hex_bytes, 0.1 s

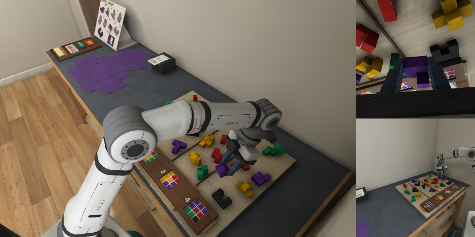R 124 626 419, -39 91 -13, 32 0 -95, 37. Camera 725, -4 69 73, 100 6 0

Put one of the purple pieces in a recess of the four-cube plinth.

7457EE82C83A95E929C13
